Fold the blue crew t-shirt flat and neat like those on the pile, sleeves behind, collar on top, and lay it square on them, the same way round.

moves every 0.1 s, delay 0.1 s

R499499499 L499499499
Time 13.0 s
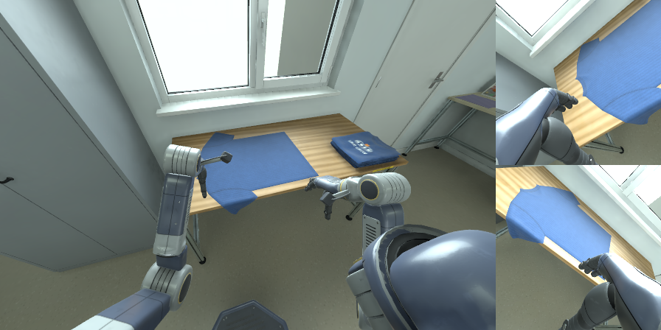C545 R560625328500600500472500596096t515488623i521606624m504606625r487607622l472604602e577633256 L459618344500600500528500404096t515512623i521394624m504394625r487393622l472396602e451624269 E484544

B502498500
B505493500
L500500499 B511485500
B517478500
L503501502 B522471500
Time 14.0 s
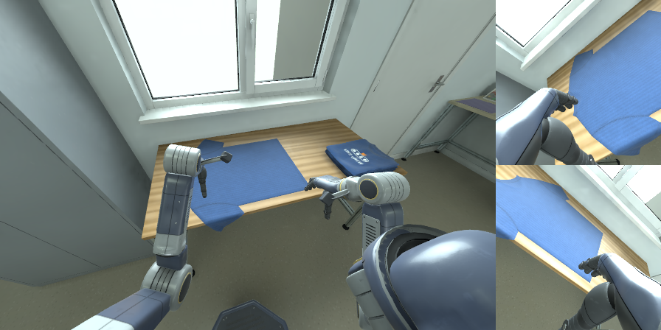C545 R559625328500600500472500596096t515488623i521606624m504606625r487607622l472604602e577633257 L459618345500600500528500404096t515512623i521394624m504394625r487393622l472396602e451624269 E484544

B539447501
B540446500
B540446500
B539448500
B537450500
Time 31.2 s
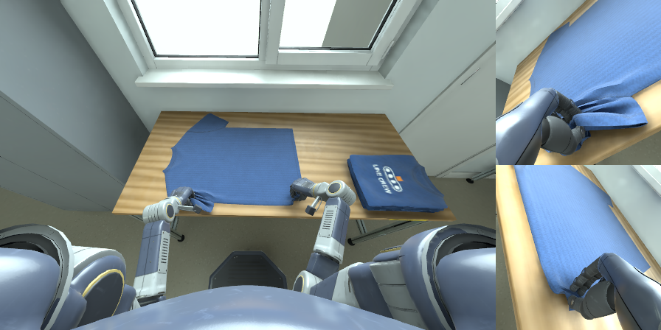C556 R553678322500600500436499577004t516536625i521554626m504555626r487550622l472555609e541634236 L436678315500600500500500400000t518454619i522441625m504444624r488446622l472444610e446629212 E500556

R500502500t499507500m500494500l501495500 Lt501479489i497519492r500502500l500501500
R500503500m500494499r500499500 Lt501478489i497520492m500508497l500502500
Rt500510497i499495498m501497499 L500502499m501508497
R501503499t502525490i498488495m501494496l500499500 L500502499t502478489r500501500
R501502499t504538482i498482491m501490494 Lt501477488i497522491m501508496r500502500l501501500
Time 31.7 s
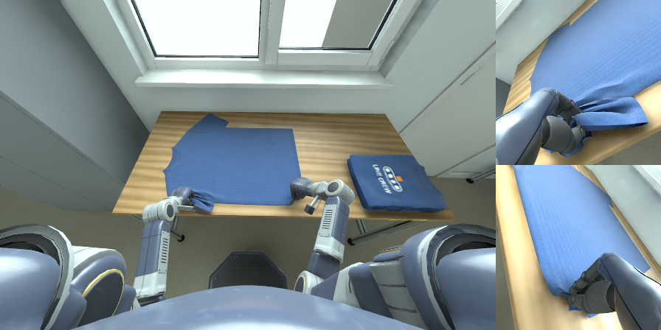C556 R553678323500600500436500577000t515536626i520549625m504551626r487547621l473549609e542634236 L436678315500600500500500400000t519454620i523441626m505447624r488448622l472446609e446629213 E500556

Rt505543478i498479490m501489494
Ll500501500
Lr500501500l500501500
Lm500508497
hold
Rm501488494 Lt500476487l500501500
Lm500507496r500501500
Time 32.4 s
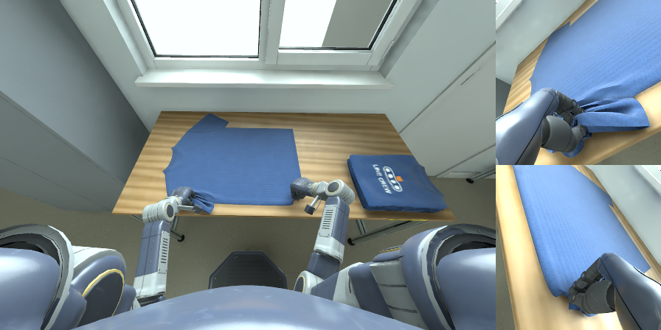C556 R553678323500600500436500577000t516539625i521549625m505551626r487547621l472549609e542634236 L436678315500600500500500400000t520454620i526442626m505448624r488450622l472448610e446629212 E500556

Li493522491
hold
Lm500508496l500501500
Lt500476487
Lr500501500
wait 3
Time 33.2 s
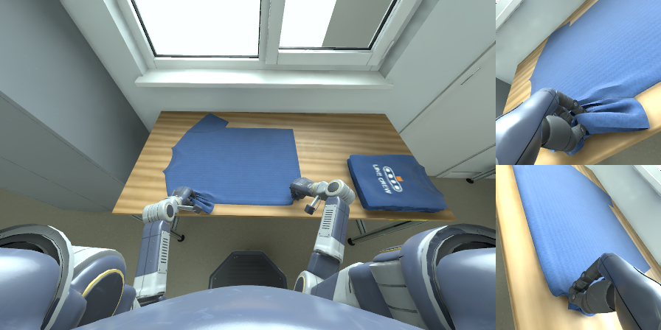C556 R553678323500600500436500577000t516539625i522548625m507551626r487547621l472549609e542634236 L436678315500600500500500400000t520453621i530444626m504449624r488452622l472450610e446629212 E500556

Lt500476487
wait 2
R500501499 L501500498
R500499500 L501498498
R501495500 L500492498l500501500
R501491500 L500487499t500476486
R500489500 L501485498
R500489500500499500500 L501485498
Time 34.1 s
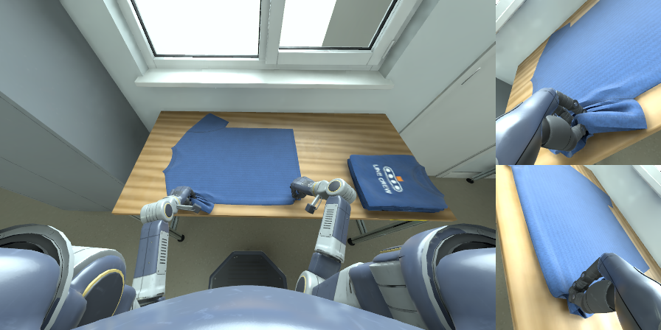C556 R553676323500600500436500577000t516540625i522548625m507551626r487547621l472549609e543634236 L436675314500600500500500400000t520453621i530444626m504449624r488452622l472450610e446629212 E500556

R500491500 L500489498
R501495500 L500493499
hold
R500499499
hold
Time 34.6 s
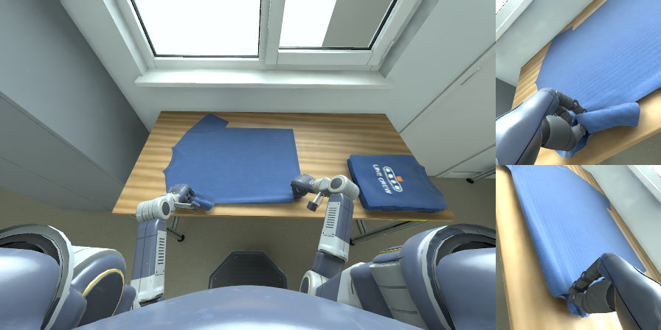C556 R553672323500600500435500576000t516540625i522548625m507551626r487547621l472549609e546634236 L436670314500600500500500400000t520453621i530444626m504449624r488452622l472451610e446629212 E500556

hold
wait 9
R500502499
R500506498
R500510498
R500512498
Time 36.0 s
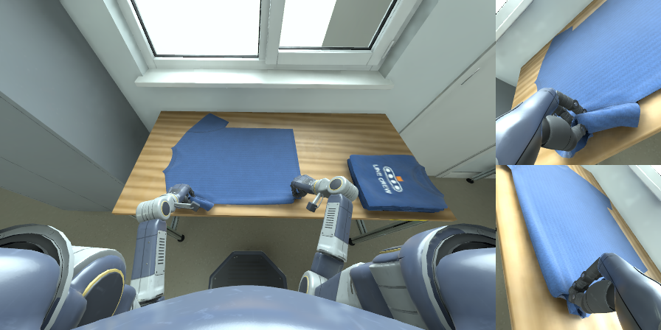C556 R553675323500600500435500576000t516540625i522548625m507551626r487547621l472549609e544634236 L437670314500600500500500400000t520453621i530444626m504449624r488452622l472451610e446629212 E500556

R501511497
R501508498
hold
hold
hold
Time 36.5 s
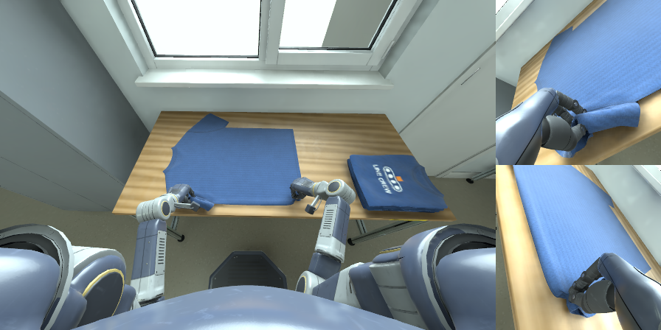C556 R553678323500600500435500576000t516540625i522548625m507551626r487547621l472549609e543634236 L437670314500600500500500400000t520453621i530444626m504449624r488452622l472451610e447629212 E500556

hold
R501502498t504535482i497483492m498490495r500502501l499502500
R501502497t501515492i499498498m497503498r499512502l498511502
R502502497t499487499i500521502m498515500r499521501l498523501
R503502497t500473500i500526500m499528501r500527499l500524500
R503501497t501470501i499525499m500524500r501520499
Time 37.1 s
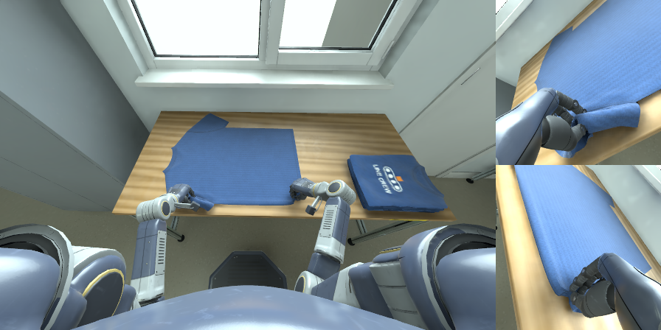C556 R554678322500600500435500576018t515531624i522562626m504565625r487568623l470570611e542634236 L437670314500600500500500400000t520453621i530444626m504449624r488452622l472451610e447629212 E500556

R502501497i498522498m500517499r501510499l501509499
R501501498t500495500i498514498m501510499r501503500l502506499
R501500497t500501500i499509498r500501500
R502500497t500503500i500504499
R502500497i501497501m500501501
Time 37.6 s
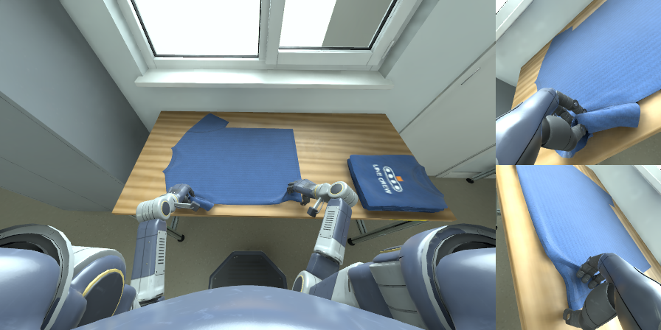C556 R555678321500600500435500576055t515515624i520586623m505583624r488578622l473580609e540634235 L437670314500600500500500400000t520453621i530444626m504449624r488452622l472451610e446629212 E500556

R502500497i501493502m500499501
R502500496i501493502m500497501
R502501496i500495501m500496500
R502501497m499496500
R503500497i500497500m499496500
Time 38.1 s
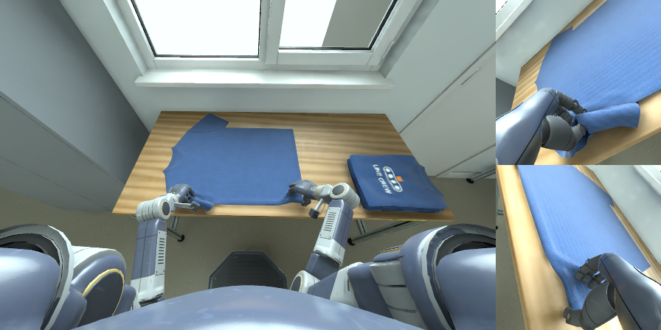C556 R556678319500600500435500576049t515516624i521579625m504580625r487578622l473581609e539634235 L437670314500600500500500400000t520453621i530444626m504449624r488452622l472451610e447629212 E500556

R503500497
R502501497m500498501
hold
hold
hold
R501497499500499499500m500499500
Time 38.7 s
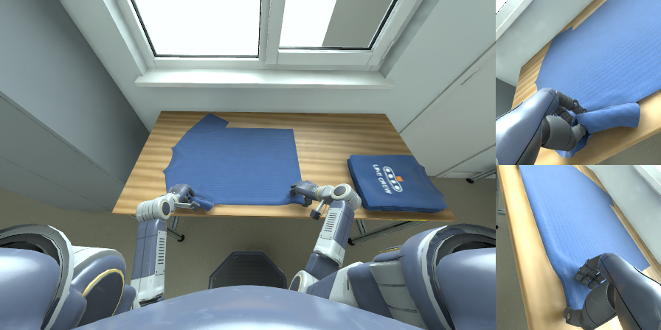C556 R557678319500600500435500576047t515516624i521577625m504578625r487578622l473581609e539633235 L437670314500600500500500400000t520453621i530444626m504449624r488452622l472451610e447629212 E500556

R501493498499497499500
R500491498499494500500i500501500
R500491498500492500500
R500494497500490500500m500501500
R500497496500489500500
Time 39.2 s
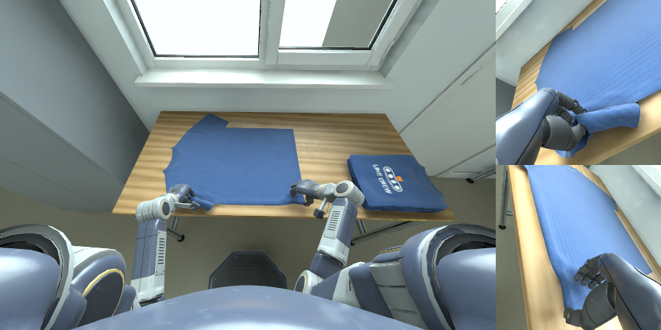C556 R557675318501600500428501569046t515516624i521577625m504577626r487578622l473581609e545634236 L437670314500600500500500400000t520453621i530444626m504449624r488452622l472451610e446629212 E500556

R500499497500492500500
hold
hold
hold
hold
hold
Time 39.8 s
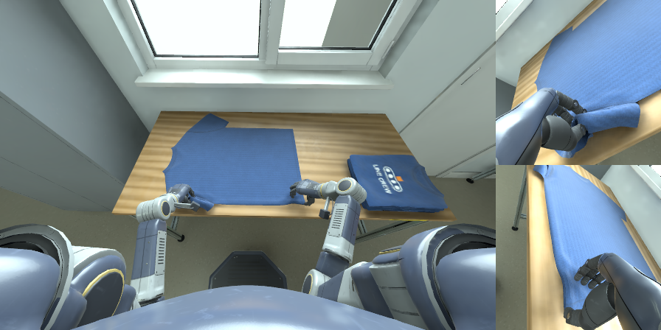C556 R557674317501600499422501562047t515516624i521578625m504578626r487578622l473581609e547635236 L437670314500600500500500400000t520453621i530444626m504449624r488452622l472451610e446629212 E500556

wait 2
R499500498500499500500t500505500i500495500m500494500r500495500l500495500
R499500498500498500500
R500499498500497500500i500495500m500494500r500494500l500495500
R500499498500495500500t500504500i500496500m500496500r500495500l500495500
R500500498500493500500i500497500
R501500498500492500500t500502500
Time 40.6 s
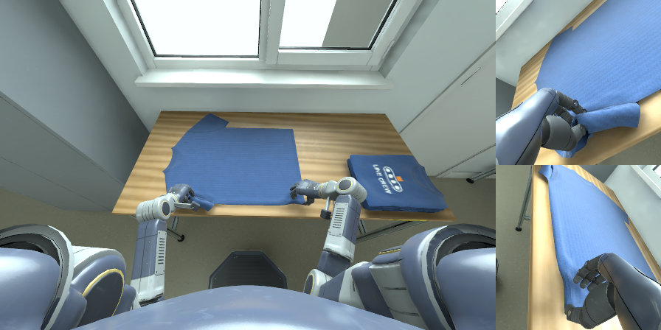C556 R556674317501600499418501557034t515522624i521571625m504570626r487571622l473573609e550635237 L437670314500600500500500400000t520453621i530444626m504449624r488452622l472451610e446629212 E500556

R500499497500490500500t501510498i500494499m500497499
R500499497500488500500t500502500i500498500m500499500
R499500497500487501500i500501500m500501500
R499500497500486501500t499496501
R500500497500485500500m500501500
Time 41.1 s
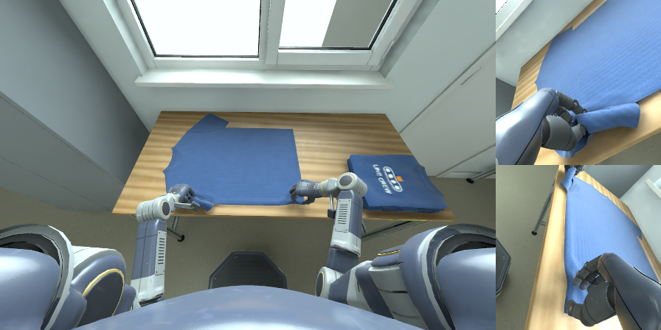C556 R556674316500600499407501538028t515526624i521568625m504569625r487570622l473572609e560634239 L437670314500600500500500400000t520453621i530444626m504449624r488452622l472451610e446629212 E500556

R500500497501486500500
R499500498500487500500
R499501498500488500500
R499502498500489500500e516497505
R500504498500491500500
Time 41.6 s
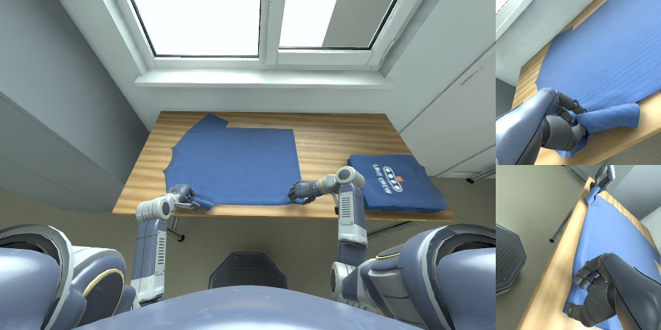C556 R556675315501600500401501515030t515524624i521569625m504570625r487570622l473572609e567633242 L436670314500600500500500400000t520453621i530444626m504449624r488452622l472451610e446629212 E500556

R500504499500493500500
R499504499500495500500
R499503499500496500500
R499502499500497500500
hold
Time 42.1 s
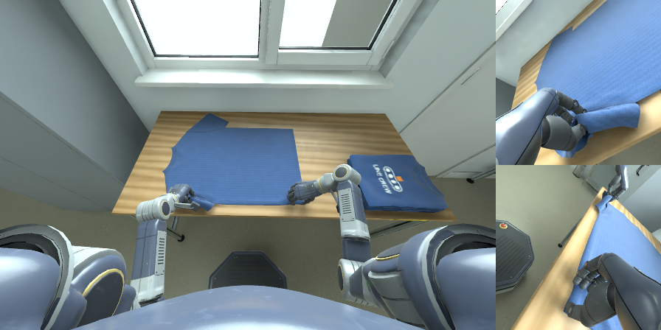C556 R556677315501600499400501502030t515524624i521569625m504570625r487570622l473572609e572632244 L436670314500600500500500400000t520453621i530444626m504449624r488452622l472451610e446629212 E500556

hold
hold
R500501499
R500502499
R500502499
R500502499
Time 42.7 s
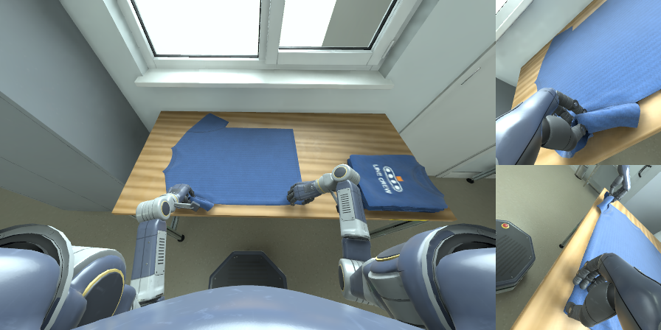C556 R556678315501600499400501501030t515524624i521569625m504570625r487570622l473572609e572632244 L436670314500600500500500400000t520453621i530444626m504449624r488452622l472451610e446629212 E500556

R500502499
R500502499
hold
hold
R501503499
Rt500501500m501500501
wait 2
R500502499t500505500i500496500m500496501r500494500l500495500
R499502499
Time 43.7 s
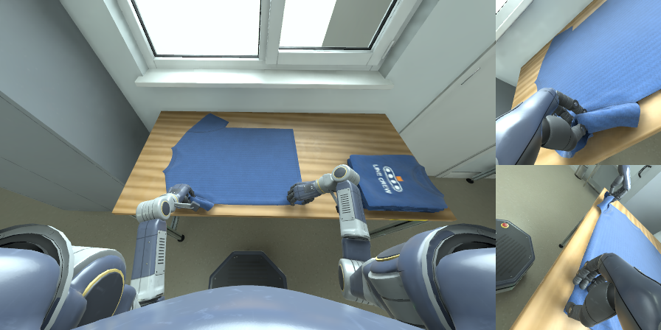C556 R556678315501600500400501501030t515524624i521569625m505569625r487569622l473572609e572632244 L437670314500600500500500400000t520453621i530444626m504449624r488452622l472451610e447629212 E500556

R498502499t500505500i500496500m499495500r500494500l500495500
R498502499t500505500i500496500m500495500r500494500l500495500
R498502499500500500500i500496500m500496500r500494500l500495500
R497502499t500505500i500496500m500496500r500494500l500495500
R497502499t500505500i500495500m500496500r500494500l500495500
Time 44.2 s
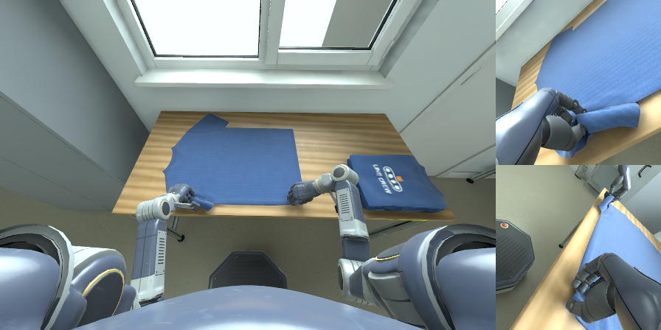C556 R555678315501600500400501501015t515531625i521562625m504560625r487558622l472562609e571632244 L437670314500600500500500400000t520453621i530444626m504449624r488452622l472451610e446629212 E500556

R497502499t500505500i500495500m500496500r500494499l500495500
R497501499t500506500i500495500m500496501r500494499l500495500
R497501499t500506499i500495500m500496500r500494500l500495500
R497502499t500507499i500495500m500495500r500495500l500495500
Rt500506500i500495500m500495500r500496500l500494500
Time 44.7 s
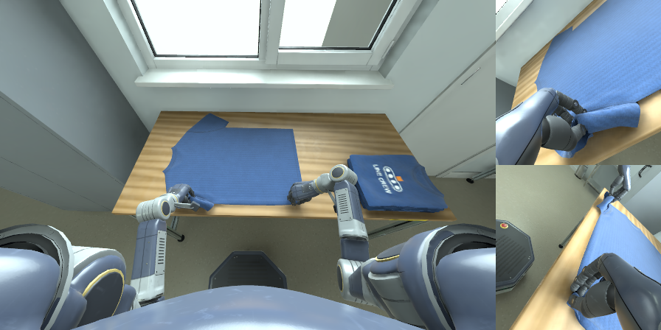C556 R554678315501600500400501501003t515537625i521555626m504555625r487550622l472555609e571632244 L437670314500600500500500400000t520453621i530444626m504449624r488452622l472451610e446629212 E500556

Rt500504500i500494499m500496500l500495500
Rt500501499i500493498m500495500
R500502499i500493498m500494500
R500501499t501512497i499494498m500498499
Rt503527490i498488495m500496496
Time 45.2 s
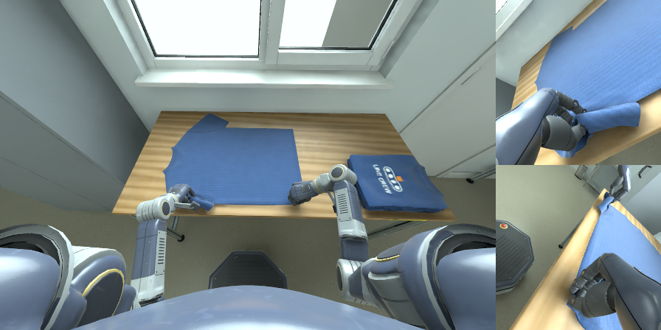C556 R553678315501600500400501500000t515535625i522551626m504549626r487547622l472549609e571632244 L437670314500600500500500400000t520453621i530444626m504449624r488452622l472451610e447629212 E500556

Rt505539482i498482492m501493495
Rt506541479i498478489m501491494
hold
Rm501490495
hold
Rt505533481i498482491
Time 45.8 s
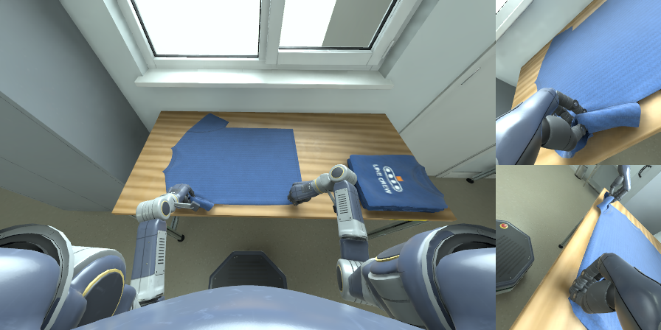C556 R553678315501600500400501501000t515544624i522549625m504553625r487547622l472549609e571632244 L437670314500600500500500400000t520453621i530444626m504449624r488452622l472451610e446629212 E500556

hold
R500500499 L500498499
R500498499 L500496500
R500494500499500500500 L500493501499500500500
R499491501 L500490502
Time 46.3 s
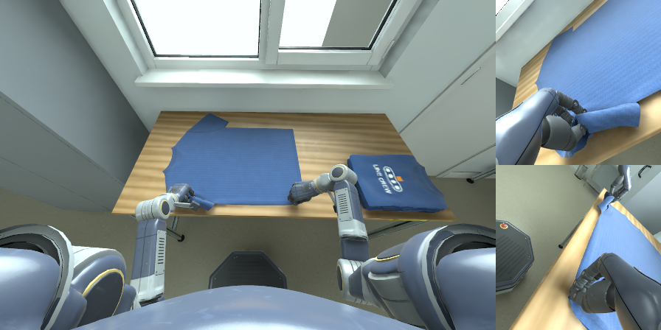C556 R553677315501600499400501501000t515544624i521551625m505553626r487547622l472549609e571632245 L437669314500600499500499400000t520453621i530444626m504449624r488452622l472451610e446629213 E500556

R499488503498500501500 L500487504498501500500
R500485505497500501500 L500484505497501500500
R501484507497499501500 L500482508497500500500
R501483509497499500500 L500481511497499500500
R500483512496500500500 L501481514496500500500
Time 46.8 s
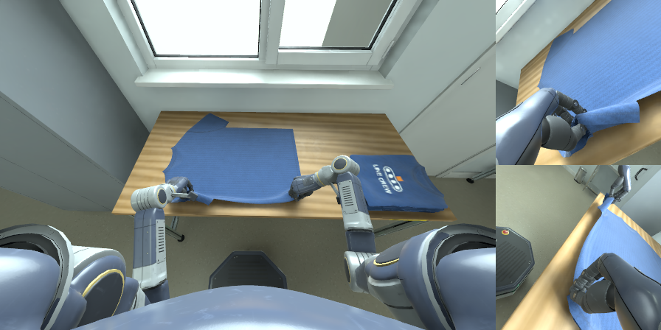C556 R553670318500600495400500500000t515544624i521551625m505553626r487547622l472549609e576630249 L437661317500600495500495400000t520453621i530444626m504449624r488452622l472451610e447632220 E500556

R500484515495501500500 L500482516496500500500
R500487516495500500500 L500484517496500500500
R501489515496500500500 L500486517497500500500
R501491513497500500500 L500490514498500500500
R500493511497500500500 L500492511498500500500
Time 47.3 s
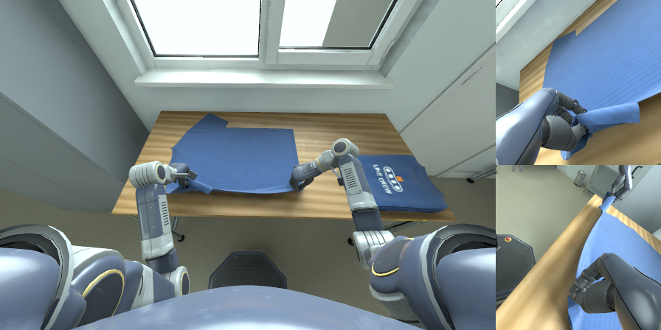C556 R554662326500599485400500500000t515544624i521551625m505553626r487547622l472549609e585624263 L437652327500599488500488401000t520453621i530444626m504449624r488452622l472451610e448635241 E500556

R500495508498500500500 L500494508
R500497505499500500500 L500496506499500500500
R500498502
hold
hold
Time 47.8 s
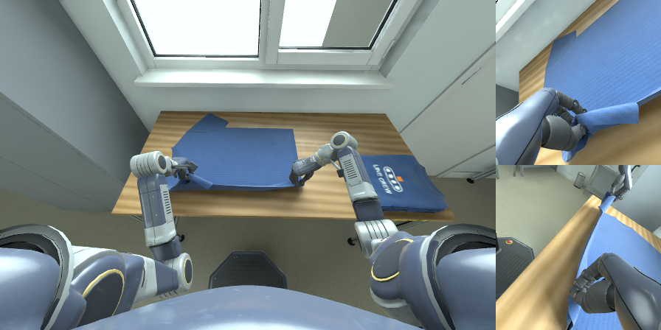C556 R554661329500598483400500500000t515544624i521551625m505553626r487547622l472549609e586621267 L437650330500599486500486401000t520453621i530444626m504449624r488452622l472451610e449635247 E500556

hold
hold
L499500500
hold
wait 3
R500500501 L500500502
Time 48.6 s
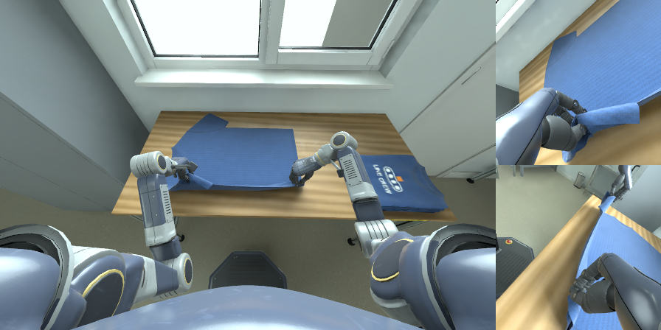C556 R554661329500599483400500500000t515544624i521551625m505553626r487547622l472549609e586621267 L437650330500599486500486401000t520453621i530444626m504449624r488452622l472451610e449635247 E500556

R500500503 L500500505499500500500
R500499505500501500500 L500499508498500500500
R500499506 L500499511497500500500
R500499508 L499500514497500500500
R500499511500501500500 L499500518497500500500
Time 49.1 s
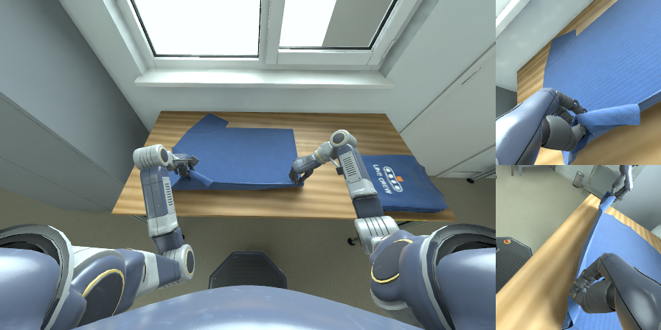C556 R554661332500598483400500501000t515544624i521551625m505553626r487547622l472549609e586620269 L437650335500598482500482402000t520453621i530444626m504449624r488452622l472451610e449634252 E500556

R500500513 L500500523496500500500
R500500515500502499500 L500500526495500500500
R500501517500503499500 L501503529494500500500
R500503518500503500500 L501508532494500500500
R500507519501503500500 L501514533494500500500
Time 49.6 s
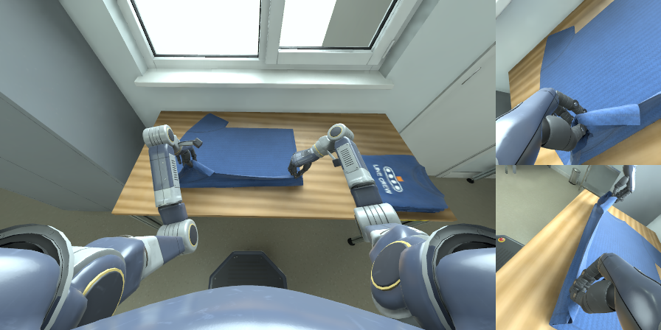C557 R554662342499598482400500505000t515544624i521551625m505553626r487547622l472549609e586615278 L437652351500596471500471404000t520453621i530444626m504449624r488452622l472451610e450628273 E500556

R500510519501504499500 L500520531494500500500
R499513517500504499500 L500523529495500500500
R499513514500503499500 L500523526496500500500
R500513512501503499500 L500522521497500500500
R500512510 L499521517498500500500
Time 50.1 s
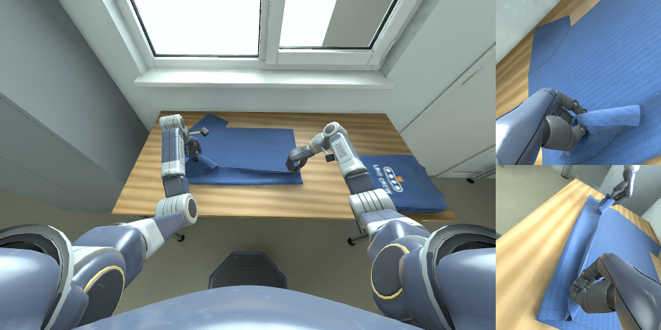C557 R554668351500598482401502511000t515544624i521551625m505553626r487547622l472549609e584612284 L438663365500592461499461408000t519452621i531444626m504449624r488452622l472451610e449620285 E500556

R500511507501501500500 L499519514498500500500m501508496
R500509505501501500500 L500516511
R500507503 L501513508499500500500
R500506502500501499500 L500510505
R500504501 L499507503
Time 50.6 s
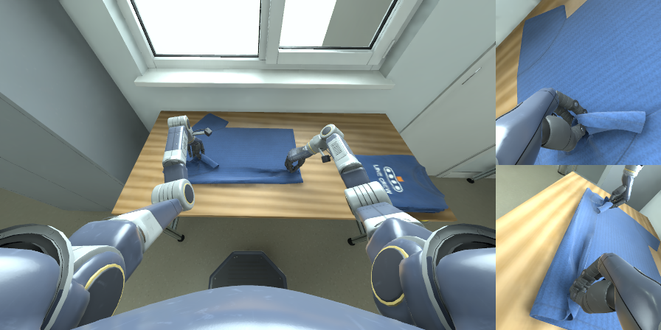C557 R554674355500598482401502513000t515544624i521551625m505553626r487547622l472549609e581610289 L438673372500591457499457409000t519452621i531444626m505449624r488452622l472451610e447613294 E500556

R500503500 L500505502
R500501500 L500502501
hold
hold
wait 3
R500499498 L500499498
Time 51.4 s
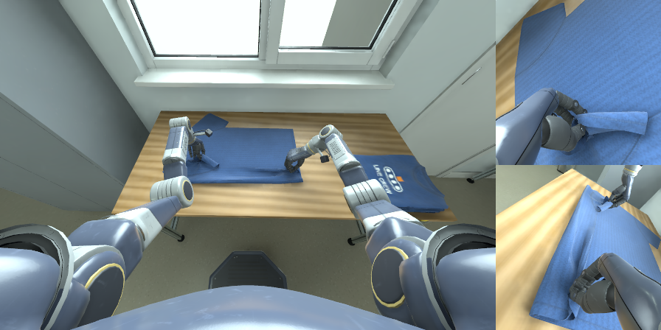C557 R554675355500598483401503514000t515544624i521551625m505553626r487547622l472549609e580609290 L437675373500591458499458409000t519452621i531444626m505449624r488452622l472451610e446612295 E500556

hold
hold
hold
R500499498 L500498500
R500500497 L500498501
R500500496 L500497502
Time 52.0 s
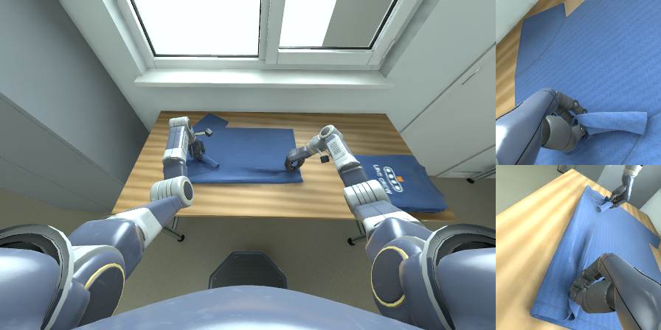C557 R554675355500598483401503514000t515544624i521551625m505553626r487547622l472549609e580609289 L438675374500591458499458409000t519452621i531444626m505449624r488452622l472451610e446612295 E500556

R500500496 L499497503501500501500
R500500496 L499497503
hold
L500498500
hold
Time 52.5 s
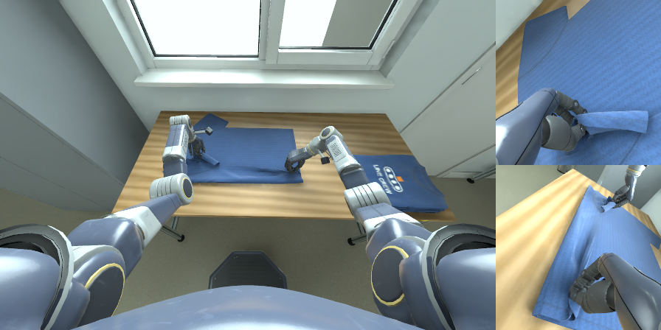C557 R555676354500598483401503514000t515544624i521551625m505553626r487547622l472549609e581610288 L437674375499591459500459409000t519452621i531444626m505449624r488452622l472451610e446610296 E500556

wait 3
Rt503525487i499487494m499493496r500504500l499504500 L500499499501500500500t499484492i490515494m500503498r499496500l499496500
R501499498t501502497i500503499m499505498r499513501l499510501 L500498500502500500500t497505500i491500498m500490500r500490500l498489501
Rt500482501i500516500m499511499r500523502l500520500 Lt496523504i493487500m500480501r499479501l500477500
R501499499t500477502i500516501m500513500r500516500 L499498500502500500500t497529504i497485499r500479500l501482500
R502499500t500479502i500515500m500513501r501507498 L499498500503500500500t498525503i497486499m500486500r500486499l501489499
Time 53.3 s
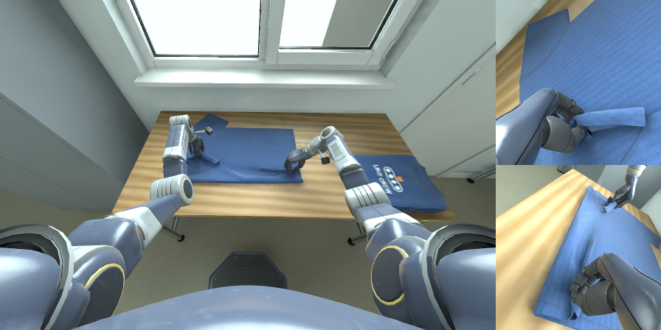C557 R555676354500598483401503514009t515536624i521560625m504561625r487564623l471564610e581610288 L437673376499592461500461408014t516465623i523436626m504435625r487437623l471434610e446611295 E500556

R502499500501500500500t500492500i500506499m500507500r501504499l501506499 L500498501503500500500t499510501i498494500m500494500r501494499l501494499
R502499499i500502499m500503500 L500498501503500500500t500502500i499499500m500498500
R502498499 L500497501503500500500r500499500
R502498499r500501500 L500497501503500500500
R502499499501500500500 L500498500503500500500
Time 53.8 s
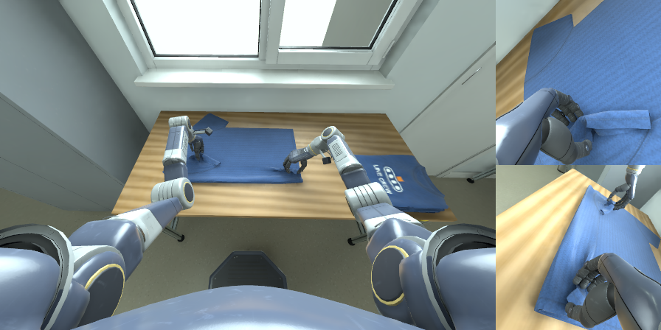C557 R556675354500599483401502514032t515523624i521570625m504570625r488570622l472572609e581610288 L437672377499594465500465406039t515480624i521427625m504427625r488427621l472425609e447613294 E500556

R501499499 L500499500
hold
L500499500501500500500
R500499499 L499499499
hold
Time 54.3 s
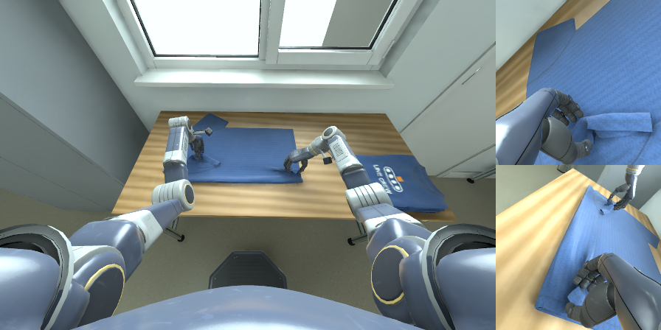C557 R557675354500599484401502514032t515523624i521570625m504570625r488571622l472573609e581610288 L437672378499595469500469405038t515480624i521427625m504427625r487427621l472425609e447614292 E500556

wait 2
L500499499
hold
L500498498502500500500
L500498497503500500500
L501498495505500499500
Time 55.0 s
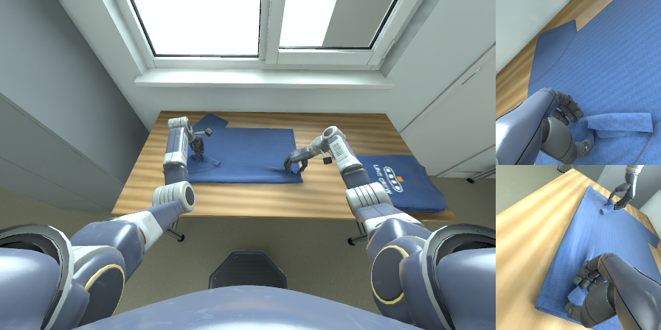C557 R557675354500599484401502514032t515523624i521570625m504570625r488571622l472573609e581610288 L437672378499596471500471404038t515480624i521427625m504427625r487427621l472425609e447615291 E500556

L501498495507500499500
L501498493510500500500
L502497492513500500500
L502498490515500500500
L501499490517500500500
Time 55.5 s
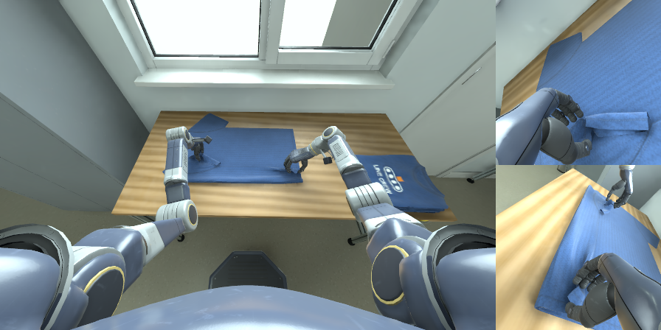C557 R557675354500599484401502514032t515523624i521570625m504570625r488571622l472573609e581610288 L438671376500599489500489401038t515480624i521427625m504427625r487427621l472425609e449623281 E500556

L501500490518500500500
L501501490517500500500
L501503491516500500500
L501505493514500499500
L500505495511500499500
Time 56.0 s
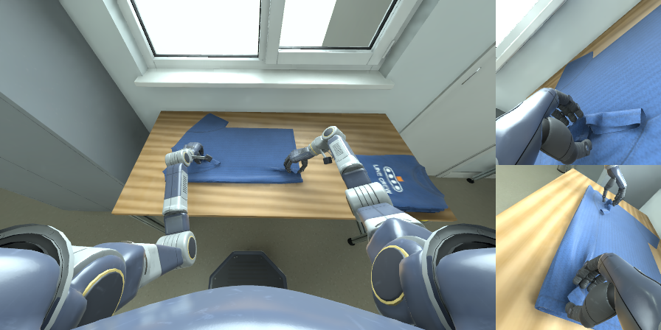C557 R557675355500599484401502514032t515523624i521570625m504570625r488571622l472573609e581610288 L439672372499598521500521402038t515480624i521427625m504427625r487427621l472425609e450632261 E500556

L500505496509500500500
L500504496507500500500
L500503497504500500500
R499499499501500500500 L500501500502500500500
Re503499499 L500500502
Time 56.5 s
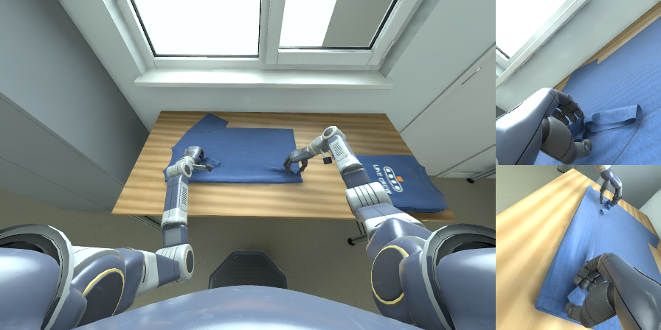C556 R557675355500599484401502514032t515523624i521570625m504570625r488571622l472573609e581610288 L439674371500594534500534406038t515480624i521427625m504427625r487427621l472425609e449634253 E500556

R499500499502501500500 L500499504
R499501500502501500500 L501499505
R498501500503501500500 L501499507501500500500
R498500501504501500500 L501499508
R498501501504501500500 L500499510501500500500
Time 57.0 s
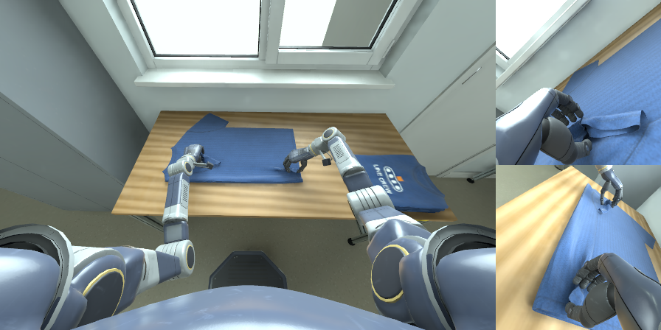C557 R556676356500599489401501515032t515523624i521570625m504570625r488571622l472573609e583612285 L440674375500594534500534406038t515480624i521427625m504427625r487427621l472425609e449633256 E500556

R497501502505501500500 L501499513
R497501504506502500500 L501500515501500500500
R498500506507502500500 L501499518502500500500
R498499508507502500500 L502499520502500500500
R498499509508503500500 L502499521502500500500
